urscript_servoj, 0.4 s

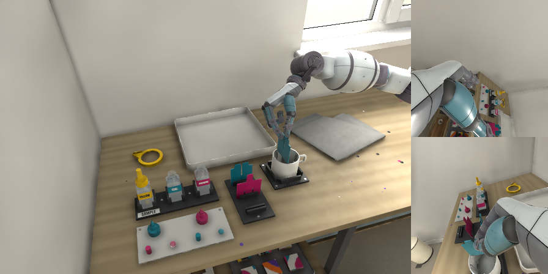R joints -20 94 79 102 128 -62 24, 700 -409 162, -16 72 -68, 99 12 -10, 0, tips 21 49 153, 25 66 155, 9 55 79. L joints 105 70 -12 134 89 -73 133, 618 212 356, 35 -92 -18, -82 -39 43, 119, tips 21 13 152, 30 -130 154, 6 -130 154. Torso joints 150. Base. Camera 821 304 670, 14 -79 -59, -99 -13 -6
servoj([-0.3504, 1.6472, 1.3717, 1.7795, 2.2392, -1.0891, 0.4218]) # right
rq_move(255) # right
set_thumb([0.021, 0.049, 0.153]) # right
set_index([0.025, 0.066, 0.155]) # right
set_middle([0.009, 0.055, 0.079]) # right
servoj([1.8291, 1.2264, -0.2170, 2.3367, 1.5446, -1.2810, 2.3188]) # left
rq_move(0) # left
set_thumb([0.021, 0.013, 0.152]) # left
set_index([0.030, -0.130, 0.154]) # left
set_middle([0.006, -0.130, 0.154]) # left
set_torso([0.150])
set_base([0.000, 0.000, 0.0000])

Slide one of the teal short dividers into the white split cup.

servoj([-0.3798, 1.6254, 1.3235, 1.8030, 2.2411, -1.0294, 0.3714]) # right
set_thumb([0.023, 0.063, 0.148]) # right
set_index([0.027, 0.053, 0.150]) # right
set_base([0.000, 0.000, 0.0001])
